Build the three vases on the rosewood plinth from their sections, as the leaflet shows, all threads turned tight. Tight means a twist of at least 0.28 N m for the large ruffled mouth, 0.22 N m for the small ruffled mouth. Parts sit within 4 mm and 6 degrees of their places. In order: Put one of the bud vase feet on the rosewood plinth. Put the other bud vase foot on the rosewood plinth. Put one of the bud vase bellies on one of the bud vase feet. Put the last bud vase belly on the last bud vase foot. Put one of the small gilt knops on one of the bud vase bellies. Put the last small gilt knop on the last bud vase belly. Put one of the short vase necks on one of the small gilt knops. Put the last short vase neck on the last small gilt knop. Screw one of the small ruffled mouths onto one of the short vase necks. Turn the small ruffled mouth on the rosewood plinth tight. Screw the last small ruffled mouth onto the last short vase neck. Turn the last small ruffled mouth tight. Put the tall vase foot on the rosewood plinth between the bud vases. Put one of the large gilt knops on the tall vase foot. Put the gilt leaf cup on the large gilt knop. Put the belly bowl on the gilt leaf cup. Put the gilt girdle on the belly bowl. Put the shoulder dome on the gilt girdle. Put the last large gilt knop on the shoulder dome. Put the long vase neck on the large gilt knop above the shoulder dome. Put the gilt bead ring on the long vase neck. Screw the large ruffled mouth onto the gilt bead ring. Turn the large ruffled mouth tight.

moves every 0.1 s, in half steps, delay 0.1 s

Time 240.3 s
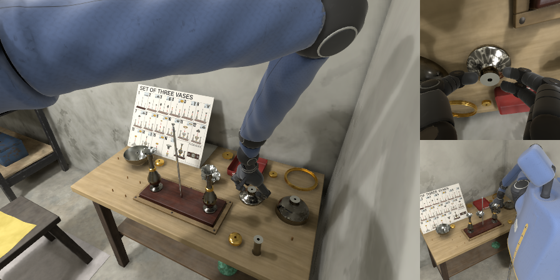C533 R541683432516595528426493567043t500466659i515532660m485532660e540508349

R500498500i500495500
Rt500503500i500495500m500495500
Rt500498500i500495500m500495500
Rt500497500i500495500m500499500
Ri500495500m500501500
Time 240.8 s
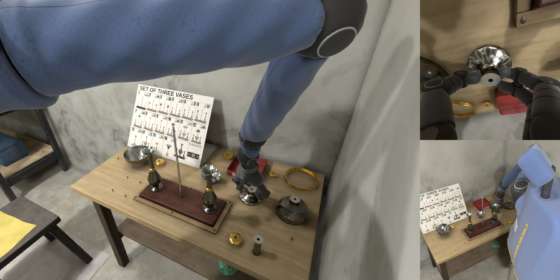C533 R541683432516595528426493567031t500472659i515525660m485526660e540508349

Ri500495500
Rt500503499i500499499m500498499
Rt500507497i500497498m500495498
Rt500508497m500494498
Rt500507498i500495498m500495499
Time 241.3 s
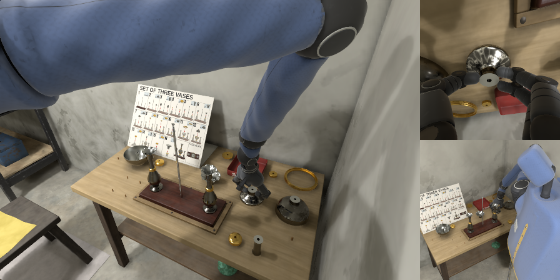C533 R541683432516595528426493567031t500469659i515521660m485526660e540508349

Rt500508498i500494498m500494499
Rt500509497i500492497m500494498
Rt500509496m500493497
Rt500510496i500490496m500492497
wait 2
R498494498
R498492498
R495486497
R493480493
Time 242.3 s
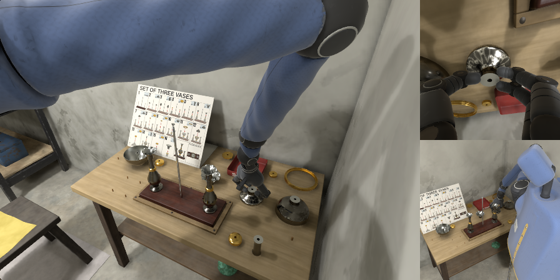C533 R541683432516595528426493567028t500472659i515522660m485523659e540508349

R487466486
R480452482
R469432480500498500500t500512495i500489495m500492497e505470456
R460418484500496500500t500513494i500488494m500490496e503466456
R455404499500494500500t500514494i500487494m500489496e500460461
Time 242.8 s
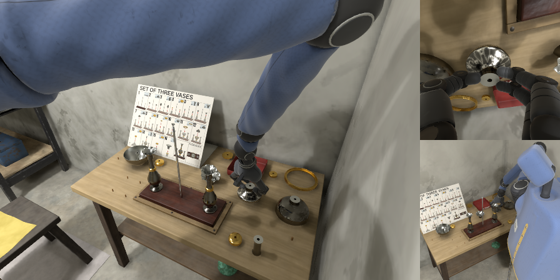C533 R537673429516595528426493567028t500472659i515522661m485523659e541502341

R452400516500492500500e497460476
R451400530498490500500e496466489
R451400539498490500500i500487493
R449402541500490500500
R449402539500490500500
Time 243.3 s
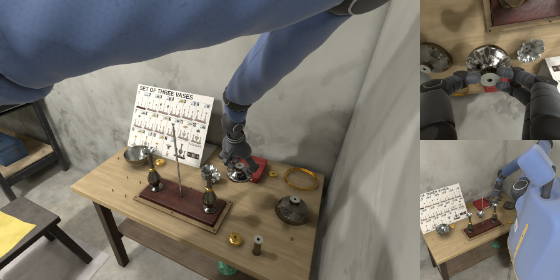C533 R526650432514595529422493562027t500472659i515522661m485523660e540490332

R445402532498490500500e494476501
R444402524498492500500e495482497
R438402517500492500500
R435404511500490500500
R433406502500490500500
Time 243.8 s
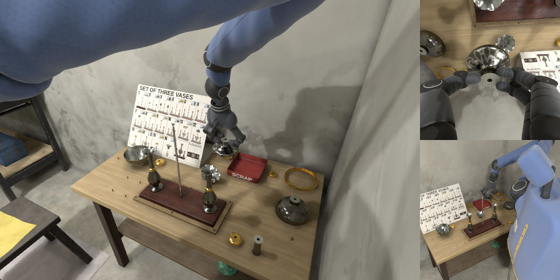C533 R511622441512595530416494554027t500472659i515522661m485523660e538482330

R431406494500490500500e494478491
R428410486498490500500e496480489
R427414480498490500500
R425414474500492500500
R425416471500492502500
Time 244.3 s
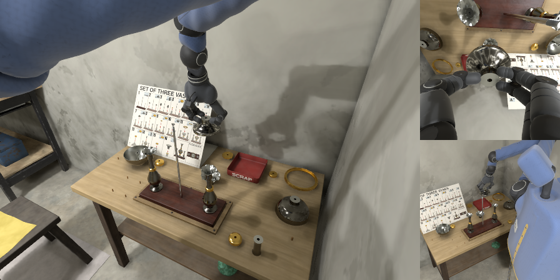C533 R493598438510595530411494546027t500472659i515522661m485523660e536474327

R420420467498490502500
R420428467498490500500e494482501
R420450469e497492515
R427478472498496500500
R449512482
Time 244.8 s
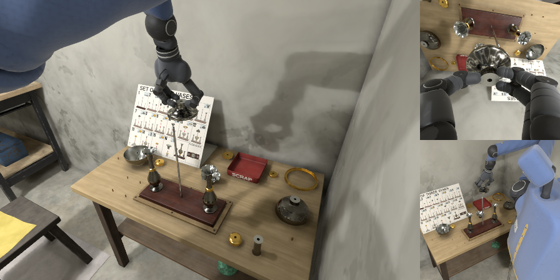C533 R473579430508595531408494540027t500472659i515522661m485523660e534467325

R476536493
R491536498500498502500
R498520498
R497506496
hold
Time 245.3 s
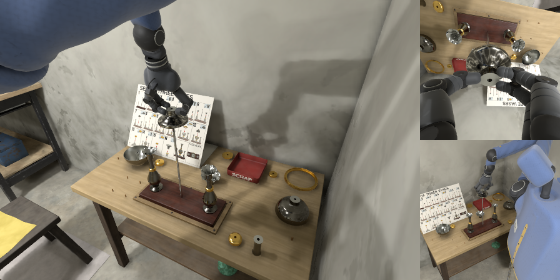C533 R467586428507595531408494538027t500472659i515522661m485523660e534469330

R497498496
R498498498
hold
hold
hold
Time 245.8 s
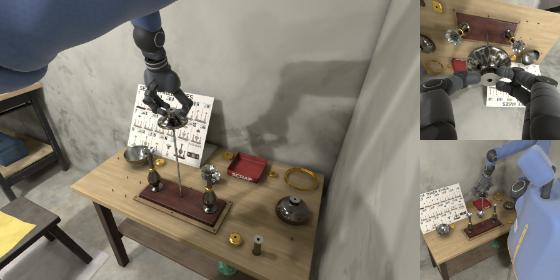C533 R467586428506595531408494538027t500472659i515522661m485523660e534469330

hold
hold
hold
R497498496
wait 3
R498504498498500502500
R496512499497500505500
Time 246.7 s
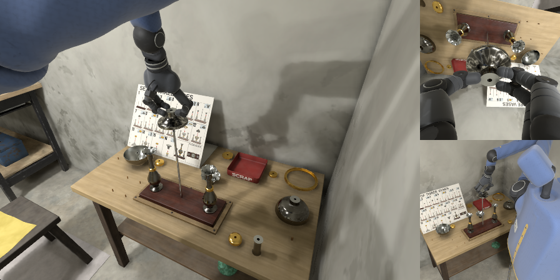C533 R467586427506595531408494538027t500472659i515522661m485523660e534469330

R496512499
R498508498
R498508498
R496508499
R496506499
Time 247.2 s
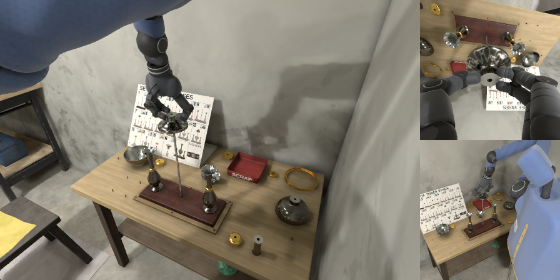C533 R466590427504595530408492538027t500472659i515522661m485523660e535470331

R498504498
R498502498
R498500498
hold
hold
R498514498
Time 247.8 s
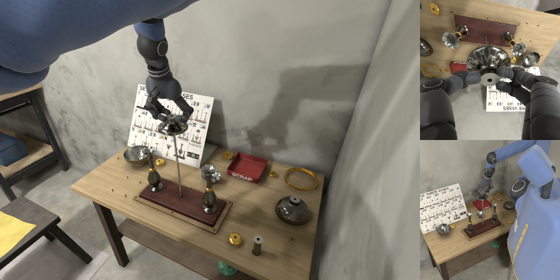C533 R466592428504595530408492538027t500472659i515522661m485523660e535471332

R497534496
R498556498e508528521
R498572498e510538527
R498586498
R498596498
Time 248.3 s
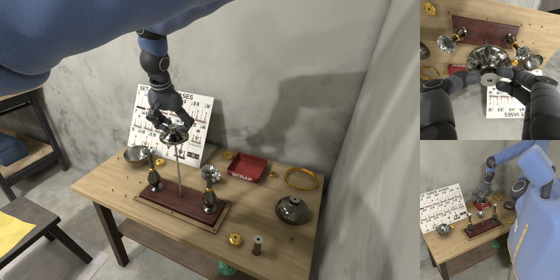C533 R466601427504595530408492538027t500472659i515522661m485523660e536476337

R498600498
R497602496e503546546
R497600496e502548549
R498600498e498546551
R498602498e495544554
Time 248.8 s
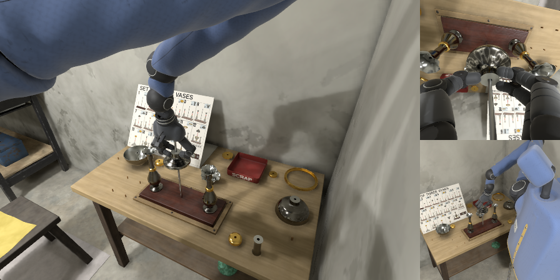C533 R466631428504595530408493538027t500472659i515522661m485523660e536487350

R497602496
R500600498
R500598498
R499590496e485546556
R497576496
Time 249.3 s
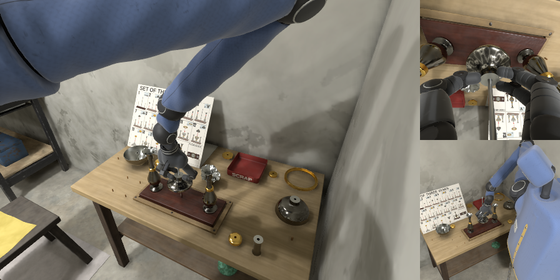C533 R466660428505595530408493538027t500472659i515522661m485523660e533499367

R498562498
R499546496
R499530496
R500514498i500486492m500491496
R500504498
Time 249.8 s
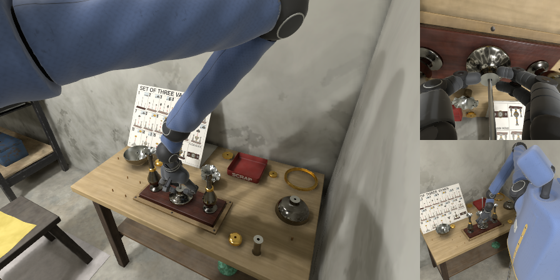C533 R466676428504595530408493538027t500472659i515522661m485522660e529507378

R499500496
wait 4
Rt500511495i500489494m500493497
Rt500504498i500496498m500497499
Rt500499500i500501500m500501500
Rt500498500i500502500m500502500
Rt500497500i500504500m500503500
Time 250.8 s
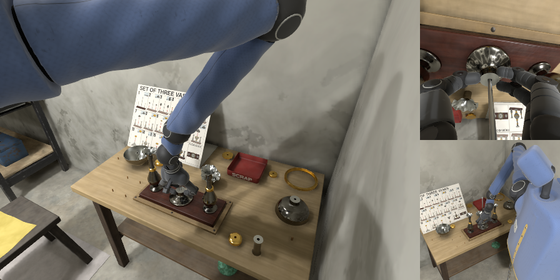C533 R466677428504595530408492538029t500471659i515522661m485523660e529507379

Rt500496500i500505500m500504500
Rt500492501i500510500m500509500
Rt500496499i500508499m500507500
Rt500499499i500505499
Rm500501500
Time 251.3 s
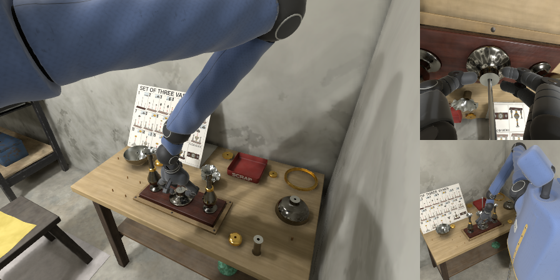C533 R466677428504595530408492538045t500464659i515532660m485532660e529507379

hold
Rt500501500
hold
hold
hold
R500498500
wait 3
R494488481t500496503i500504503m500504503
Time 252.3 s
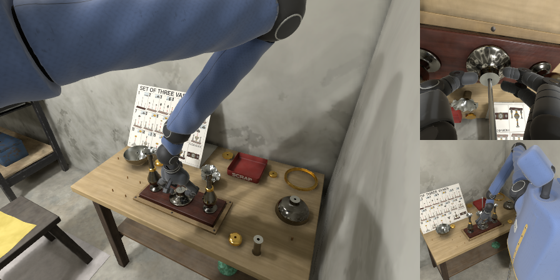C533 R466677428504595530408492538044t500466658i515532660m485533660e529507379

R488480462
R488474439502506500500
R493474424502514500500e511488473
R507478415500524500500
R525486411500532500500
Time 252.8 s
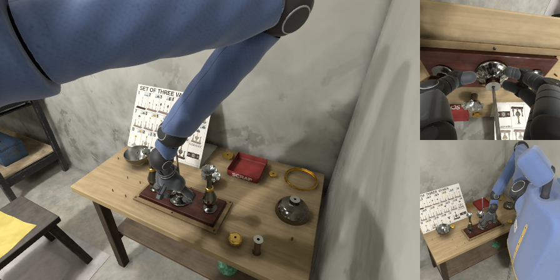C533 R464672414507595530411492544051t500462661i515536663m485536663e531504374

R537492411500534498500
R542496416500536498500e509484476
R551498420500536498500e510484471
R558500427500536500500e508478472
R567500437500536500500e508478468
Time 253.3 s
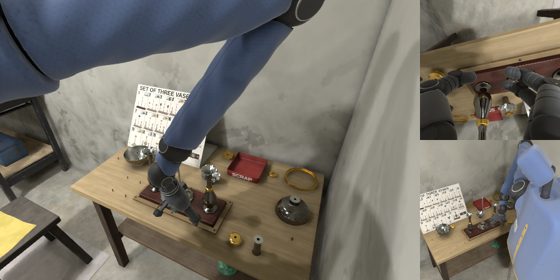C533 R476671392517595526429493570051t500462661i515536663m485536663e533499368

R575498446500538498500e508476468
R579498459498536498500e506476468
R586498470498536498500e504474471
R590500481498536498500e504478471
R590502490500536498500
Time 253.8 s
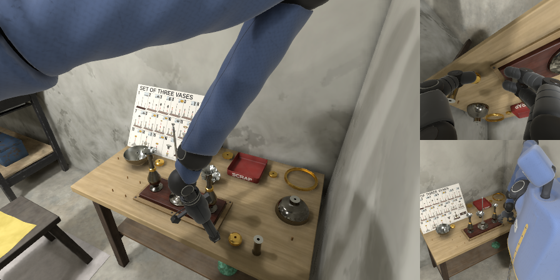C533 R497671381525595519457494590051t500462661i515536663m485536663e535492358

R587508494500530498500
R578514494500524498500
R558524496498516498500
R534532497
R515528501500502498500e500530520
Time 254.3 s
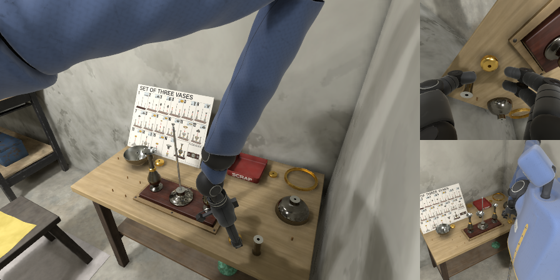C533 R517676379529595512478495597051t500462661i515536663m485536663e535489355

R502518500e501524514
R498508500e499512515
R496502499e500508508
R498500498500500500500e499506506
hold
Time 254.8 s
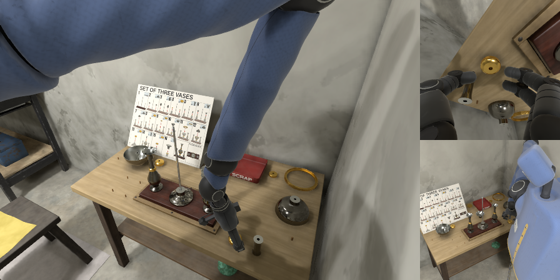C533 R518680379529595512478495597051t500462661i515536663m485536663e535494358

hold
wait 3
R496496501
hold
R498498500
hold
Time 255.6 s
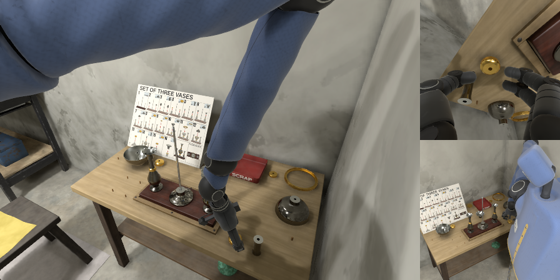C533 R518680379529595512478495597051t500462661i515536663m485536663e535494358

hold
R498510500e491508535
R498522500e482518561
R498530500e475524577
R498532502e474528575
R498526500e478524562
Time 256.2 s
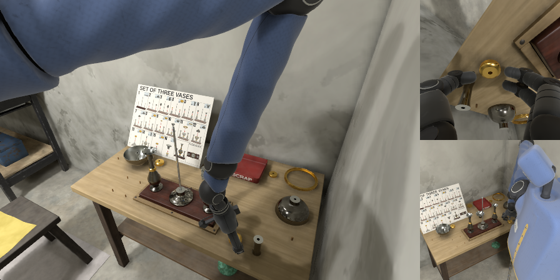C533 R518685379529595512478495597051t500462661i515536663m485536663e532496368

R498514498e484516542
R500506498e489512527
R500502498e490508522
Re490504522
hold
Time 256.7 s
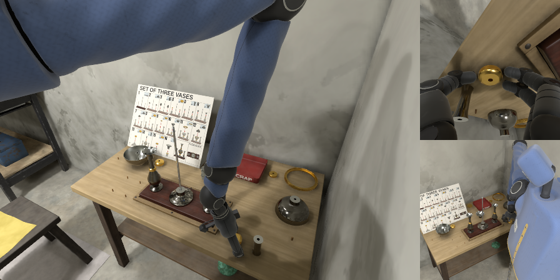C533 R518689379529595512478495597051t500462661i515536663m485536663e528500378

hold
hold
hold
R500500498t500505497i500495497m500495497
R500502500
R500502500
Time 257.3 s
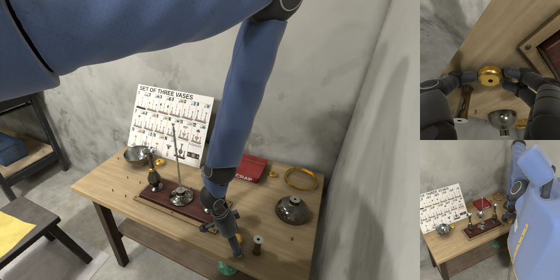C533 R518690379529595512478495597047t500465660i515534661m485534661e527500380

Ri500500499m500500499
R500500498t500503499i500498499m500498499
R500498498t500506498i500496498m500496498
Rt500508498i500493498m500493498
Rt500505499i500495499m500496499
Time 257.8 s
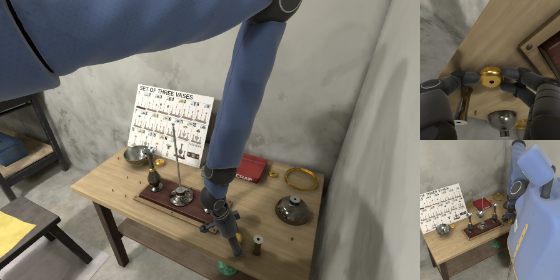C533 R519690380529595512478495597039t500469658i515531659m485531659e527501380

hold
Rt500506499i500494499m500494499
Rt500506498
Ri500494498m500494498
hold
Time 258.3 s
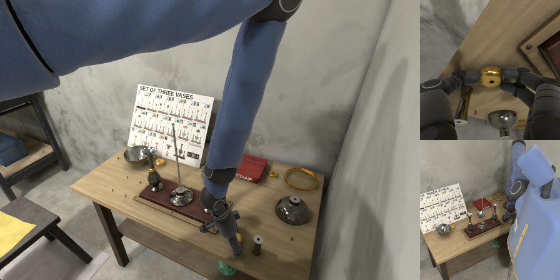C533 R519690379529595512478495597038t500470658i515530660m485531660e527501380

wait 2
R498496498
R498492498
R500486500
R500480500
R498468498
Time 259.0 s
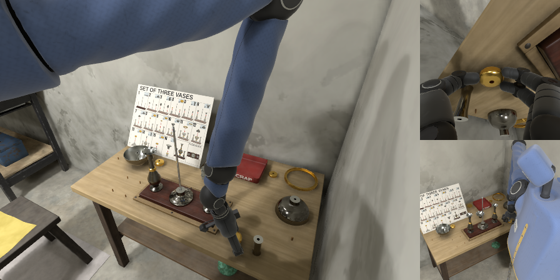C533 R519689379529595512478495597038t500470658i515530660m485531660e528499379

R498454498
R500434498
R500416498
R500400498500498500500
R498394500
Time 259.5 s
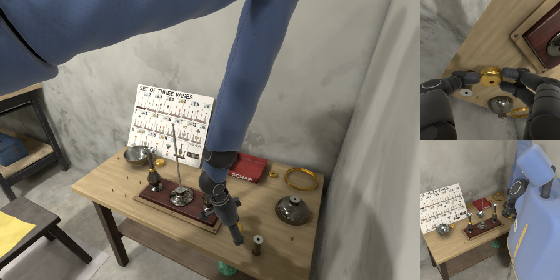C533 R519675379529595512478495597038t500470658i515530660m485531660e529486369

R495390503502498500500
R491392508502498500500e486410431
R485392515e479414439
R476396521500498500500e474420452
R468400531500496498500e471428467
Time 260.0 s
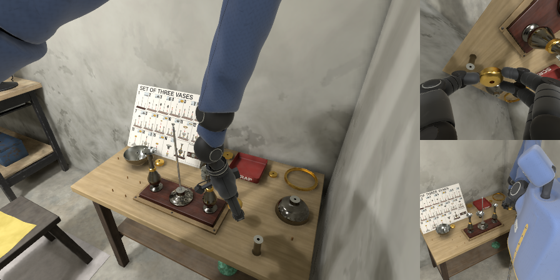C533 R517647381529595513476494597038t500470658i515530660m485531660e526460351

R459406539
R451414549500498500500
R446418554
R442424557502498500500
R437432560
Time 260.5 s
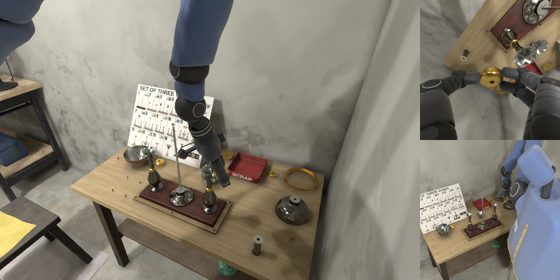C533 R505621393530594514474494596038t500470658i515530660m485531660e517442346

R436434564502498500500
R434436565500496500500
R434438565
R434438565502498500500
R433436563502498500500
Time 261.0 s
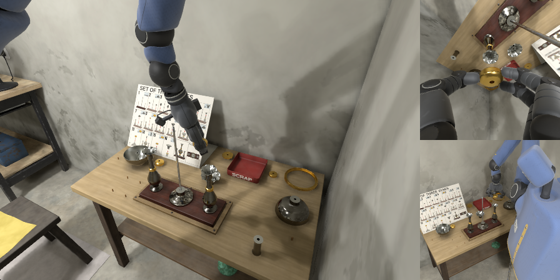C533 R489603410530594515471494596038t500470658i515530660m485531660e508433352

R435436562
R440444557
R447454550
R457476541
R468496531500498500500
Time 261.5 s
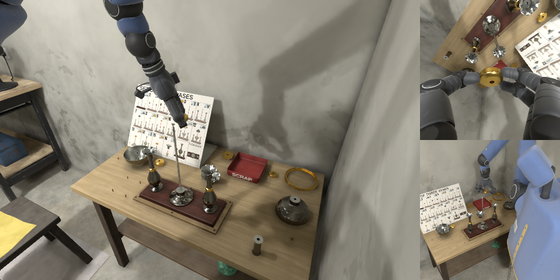C533 R474590424530594516471493595038t500470658i515530660m485531660e500427360

R483510516
R493510504
R497504496
R499500494
R499498496502500500500
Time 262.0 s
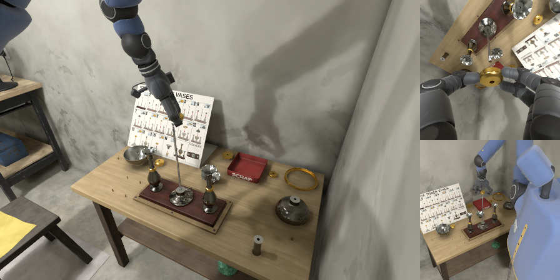C533 R470592428530594516470494595038t500470658i515530660m485531660e499430367

hold
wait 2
R499498496
hold
R499498494m500493497
R498498492
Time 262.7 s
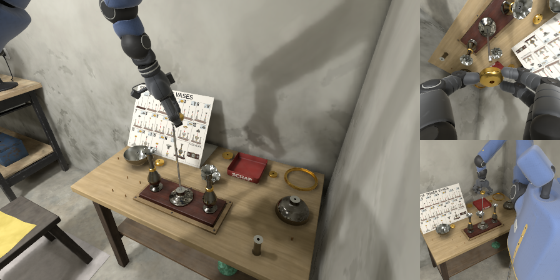C533 R470592428530594516470493595038t500470658i515530660m485531660e499430367

hold
R499496496
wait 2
R489502494506500499500
R480508490509500496500
R480512490511500496500
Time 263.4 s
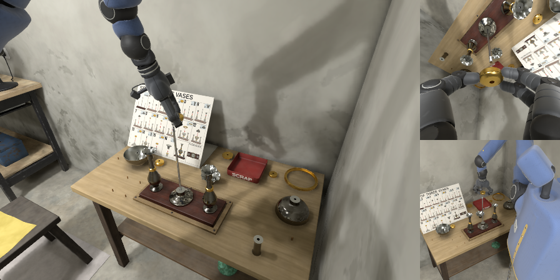C533 R470592428530594517470493595038t500470658i515530660m485531660e499430367

R487514495509502496500
R493512495
R497510496502500500500
R499508496
R499506496
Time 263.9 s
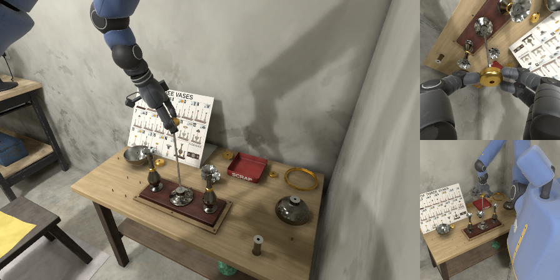C533 R467596427533592523470487595038t500470658i515530660m485531660e499434373

R499506496
R499506496
hold
R500500498
hold
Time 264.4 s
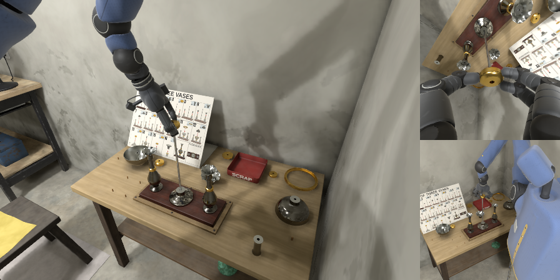C533 R467598427533592523470487595038t500470658i515530660m485531660e500435375

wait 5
R498496498
hold
hold
hold
R499514496
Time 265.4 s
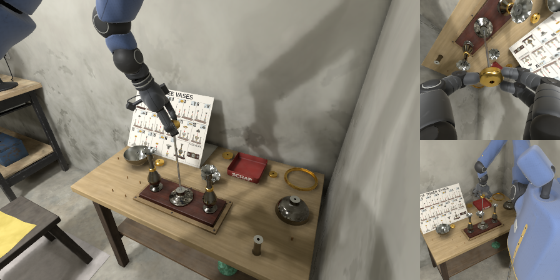C533 R466598427533592523470487595038t500470658i515530660m485531660e500436375

R499534496
R499558496
R499572496
R497588496
R497596496
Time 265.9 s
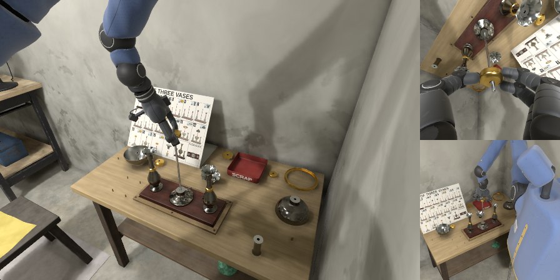C533 R466610427533592523470487595038t500470658i515530660m485531660e503446384

R499602496
R499602496
R497602496
R497602495
R499602494
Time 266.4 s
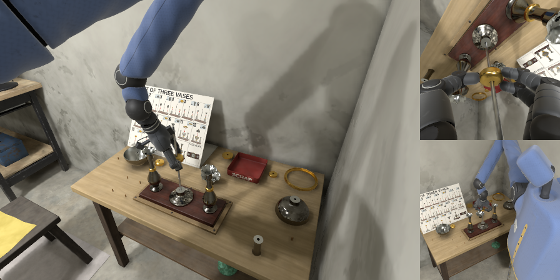C533 R466638427533592523470487595038t500470658i515530660m485531660e508474399

R499600496
R498590498
R497578496
R497562496
R499548496
